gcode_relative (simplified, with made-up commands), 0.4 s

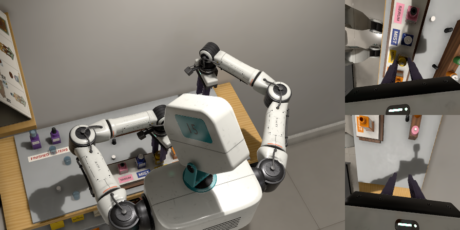R 569 -250 159, 0 0 -100, 100 0 0, 40. L 401 -6 81, 0 0 -100, 94 34 0, 36. Base. Camera -544 404 1728, 54 -26 -80, -35 -94 7

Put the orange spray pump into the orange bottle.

T1 G91 G1 X4.8 Y46.3 Z-1.4 A0.0 B0.0 C21.9 S40.4
T2 G91 G1 X9.5 Y17.2 Z39.5 A0.0 B-0.1 C5.8 S40.8
